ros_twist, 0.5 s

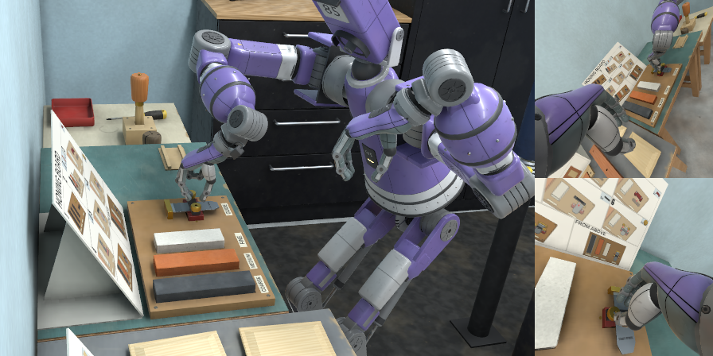R 507 -67 82, 0 -1 -100, 73 -68 0, 17, tips 15 31 124, 24 62 125, 6 64 125, -10 40 66. L 421 382 340, 0 0 -100, -65 76 0, 30, tips 15 -24 124, 21 -69 126, 4 -69 125, -12 -70 122. Base. Camera 1142 1139 834, -51 -73 -45, -85 53 9

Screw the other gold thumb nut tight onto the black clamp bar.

right_twist: {linear: {x: -0.011, y: -0.040, z: -0.003}, angular: {x: 0.01, y: 0.00, z: 0.67}}
right_gripper: {position: 0.001}
right_thumb: {thumb_x: 0.001, thumb_y: 0.021, thumb_z: -0.006}
right_index: {index_x: -0.001, index_y: -0.015, index_z: -0.004}
right_middle: {middle_x: 0.000, middle_y: -0.013, middle_z: -0.004}
right_ring: {ring_x: 0.000, ring_y: 0.000, ring_z: 0.000}
left_twist: {linear: {x: 0.000, y: 0.000, z: 0.000}, angular: {x: 0.00, y: 0.00, z: 0.00}}
left_gripper: {position: 0.030}
left_thumb: {thumb_x: 0.000, thumb_y: 0.000, thumb_z: 0.000}
left_index: {index_x: 0.000, index_y: 0.000, index_z: 0.000}
left_middle: {middle_x: 0.000, middle_y: 0.000, middle_z: 0.000}
left_ring: {ring_x: 0.000, ring_y: 0.000, ring_z: 0.000}
cmd_vel: {linear: {x: 0.000, y: 0.000}, angular: {z: 0.000}}
